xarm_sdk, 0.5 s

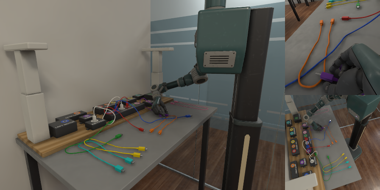R 292 -283 14, -67 27 -69, 38 93 -1, 11, tips 15 29 125, 15 66 125, 6 43 74, -10 40 66, -21 39 60. Base. Camera 93 784 402, 31 -92 -23, -95 -31 -1
arm.set_servo_cartesian([291.6, -282.9, 13.8, -179.3, -46.5, 157.2])
arm.set_gripper_position(97)
arm.move_thumb(15.1, 28.5, 124.5)
arm.move_index(15.3, 65.8, 125.5)
arm.move_middle(6.1, 43.2, 74.1)
arm.move_ring(-9.8, 40.1, 65.8)
arm.move_little(-20.9, 39.5, 59.5)
base.move(0.0, 0.0, 0.0)

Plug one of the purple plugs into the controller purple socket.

arm.set_servo_cartesian([291.6, -283.1, 13.3, -179.1, -46.5, 157.0])
arm.set_gripper_position(0)
arm.move_thumb(14.6, 36.5, 124.7)
arm.move_index(15.4, 56.5, 125.6)
arm.move_middle(6.0, 43.2, 74.2)
arm.move_ring(-9.9, 40.8, 65.2)
arm.move_little(-20.7, 39.5, 59.6)
base.move(-0.1, 0.1, 0.0)
